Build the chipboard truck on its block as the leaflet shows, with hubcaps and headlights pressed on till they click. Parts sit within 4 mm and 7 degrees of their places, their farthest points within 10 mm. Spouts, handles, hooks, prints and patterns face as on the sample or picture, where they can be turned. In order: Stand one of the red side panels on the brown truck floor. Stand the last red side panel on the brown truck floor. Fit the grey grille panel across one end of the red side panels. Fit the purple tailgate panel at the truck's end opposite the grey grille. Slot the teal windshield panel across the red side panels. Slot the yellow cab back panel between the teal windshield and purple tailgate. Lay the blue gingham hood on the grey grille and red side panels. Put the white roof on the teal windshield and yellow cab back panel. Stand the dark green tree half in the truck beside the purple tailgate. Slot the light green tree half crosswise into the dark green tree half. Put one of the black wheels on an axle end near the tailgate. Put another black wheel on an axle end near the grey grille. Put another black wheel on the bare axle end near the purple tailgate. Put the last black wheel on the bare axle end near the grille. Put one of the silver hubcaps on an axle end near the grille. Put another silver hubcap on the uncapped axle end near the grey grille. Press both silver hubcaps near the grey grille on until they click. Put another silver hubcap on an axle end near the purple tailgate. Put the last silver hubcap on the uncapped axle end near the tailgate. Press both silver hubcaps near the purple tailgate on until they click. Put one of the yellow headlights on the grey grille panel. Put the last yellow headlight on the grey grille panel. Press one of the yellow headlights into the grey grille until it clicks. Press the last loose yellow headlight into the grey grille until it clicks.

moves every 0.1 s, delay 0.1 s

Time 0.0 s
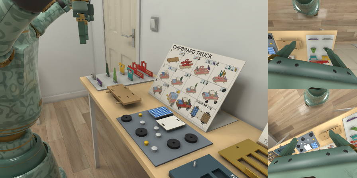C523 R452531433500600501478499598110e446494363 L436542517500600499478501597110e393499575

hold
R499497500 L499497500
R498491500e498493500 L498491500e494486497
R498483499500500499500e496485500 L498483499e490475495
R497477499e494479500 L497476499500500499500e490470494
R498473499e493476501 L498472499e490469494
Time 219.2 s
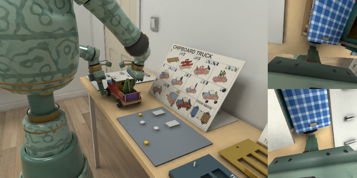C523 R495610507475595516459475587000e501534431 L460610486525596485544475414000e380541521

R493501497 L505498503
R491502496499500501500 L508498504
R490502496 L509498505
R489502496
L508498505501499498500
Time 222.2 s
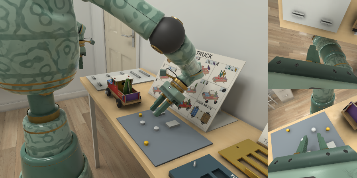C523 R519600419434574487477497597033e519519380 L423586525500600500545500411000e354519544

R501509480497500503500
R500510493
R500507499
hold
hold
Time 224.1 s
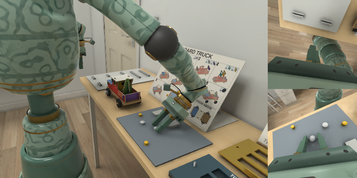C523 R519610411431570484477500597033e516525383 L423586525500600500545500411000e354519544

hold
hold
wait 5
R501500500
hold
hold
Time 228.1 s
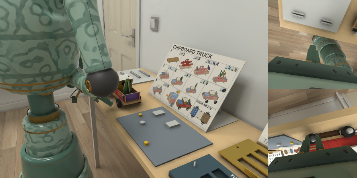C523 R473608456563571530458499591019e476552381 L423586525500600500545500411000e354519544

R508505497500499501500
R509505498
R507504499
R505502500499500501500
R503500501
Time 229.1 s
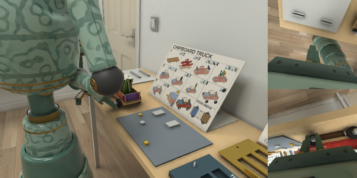C523 R477610456562572530457499590019e480550381 L423586525500600500545500411000e354519544

R501499501
R501500501
hold
R502500501
R504500501
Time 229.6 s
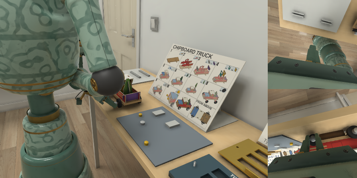C523 R478610456562572530457499590019e480550381 L423586525500600500545500411000e354519544

hold
hold
hold
hold
hold
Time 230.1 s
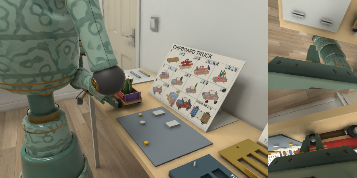C523 R479610457562572530457499590019e481550381 L423586525500600500545500411000e354519544

hold
R500501500500499501500
hold
R501501500
hold
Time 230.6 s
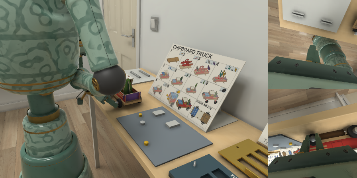C523 R479610457561572531456498590019e481550381 L423586525500600500545500411000e354519544

R502501501
hold
hold
hold
hold
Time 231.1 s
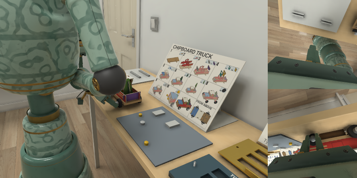C523 R479610457561573531456498590019e481550381 L423586525500600500545500411000e354519544

hold
hold
R500501500500500500510
R498500499500500500509
R489498495e496501498
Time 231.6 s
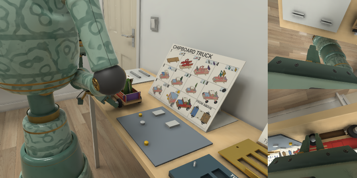C523 R479610457562572531456498590029e481550381 L423586525500600500545500411000e354519544

R482495487e493500492
R493493471e503492478
R511491458500499500506e518481466
R526490451500499499500e530471462
R536489451500499499500e535464464
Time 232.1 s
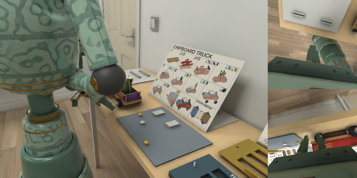C523 R477607445561573531456498590028e483546372 L423586525500600500545500411000e354519544

R544488459499499499500e539460471
R550488467499499499500e539458479
R553490476e535458485
R550492482500499499500e528462491
R532500490
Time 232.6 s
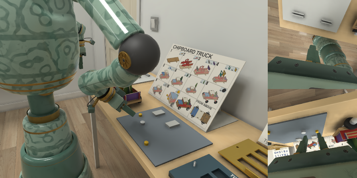C523 R500601425561572533454499589034e503525357 L423586525500600500545500411000e354519544

R515508495499500499500
R504510498
R501506500
R499503500
R499501500
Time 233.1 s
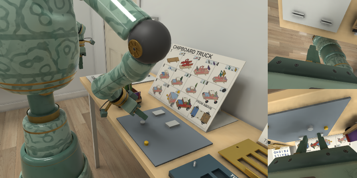C523 R509603423562571533453500588034e507520357 L423586525500600500545500411000e354519544

hold
hold
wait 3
R500507499501500500500
R499515497
R499516497
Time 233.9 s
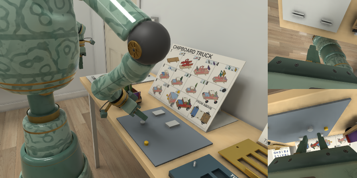C523 R509605423562571533453500588034e506521357 L423586525500600500545500411000e354519544

R499512499
R500506500
R500502500
hold
hold
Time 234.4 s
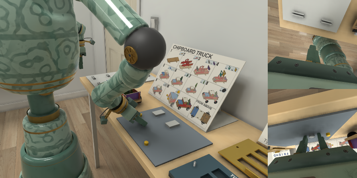C523 R509610422562571533453500588034e504524358 L423586525500600500545500411000e354519544

R500500500500499499466
hold
R499499500500500500500
hold
hold
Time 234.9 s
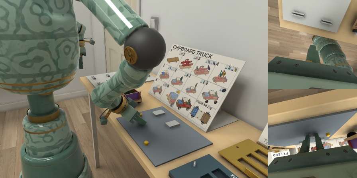C523 R509610422562571534453500588019e504524358 L423586525500600500545500411000e354519544

hold
R500491499
R501484499498500503500
R502488499491500512500
R503495500485500522500e524475507
R502499500481500528500e526474511
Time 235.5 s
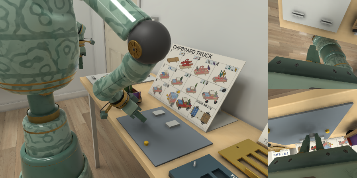C523 R509606421557577530453501588019e508519357 L423586525500600500545500411000e354519544

R500500499480500529500
R500499499481499530500
R500498499482499530500
R500496500481499531500
R499495501481499531500
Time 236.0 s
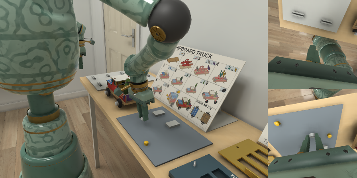C523 R509605421509600500449505586019e518509364 L423586525500600500545500411000e354519544

R499494501482500531500
R500494501483500531500
R501498501484499530500
R501503502485499526500
R500511502491500516500
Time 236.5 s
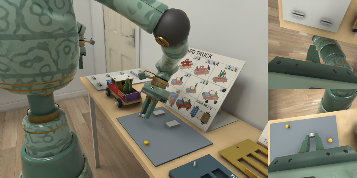C523 R509604421455584470446501584019e522516381 L423586525500600500545500411000e354519544

R499517501
R499515499
R500508499
R500503499
R500501500500500500510
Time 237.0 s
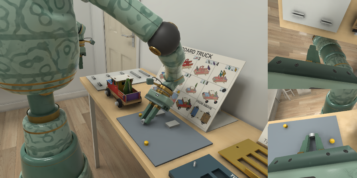C523 R509610422443574463446500584019e519523391 L423586525500600500545500411000e354519544

hold
hold
hold
R499500500501500498500
R499500499505500492500
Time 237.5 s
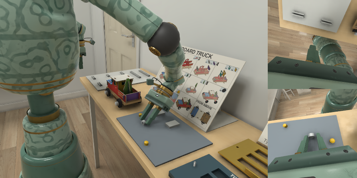C523 R509610422443574463446500584029e519523391 L423586525500600500545500411000e354519544

R499501498510500484500
R500501499514500479500
R500501500516500477500
R499501501514500481500
R499501501510499487500
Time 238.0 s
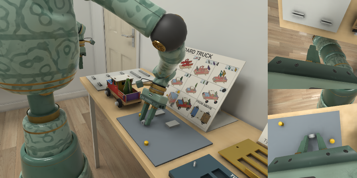C523 R509611422468592479446501584029e520517376 L423586525500600500545500411000e354519544

R500500500505500493500
hold
hold
hold
hold
R502500500
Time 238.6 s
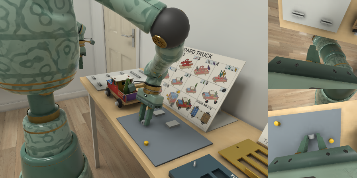C523 R509611422480597487446500584029e519514371 L423586525500600500545500411000e354519544

R504500500499501501500
hold
R501500500500501501500
hold
R500499500500500500471
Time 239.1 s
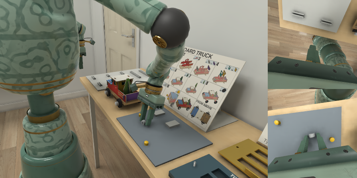C523 R511611422479597487447500585029e519514372 L423586525500600500545500411000e354519544

hold
R499500500
hold
hold
hold
R500491500
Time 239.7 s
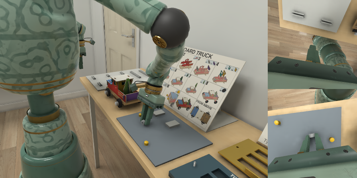C523 R510611422479597487447500585019e519514372 L423586525500600500545500411000e354519544

R501482503
R505482520500501501500
R509487538
R513490551499502501500
R514490557499503501500
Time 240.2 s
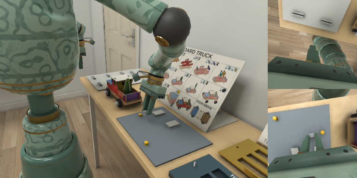C523 R513604433478597487448499585019e521514376 L423586525500600500545500411000e354519544

R511489560500503501500
R507488560500503501500
R499486559500503501500
R493488556500503502500
R492502541500503501500
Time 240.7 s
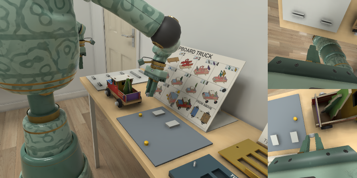C523 R516598464473595487453498588019e522520402 L423586525500600500545500411000e354519544

R494518525
R497524510500501500500
R499521502
R500515499
R500508499
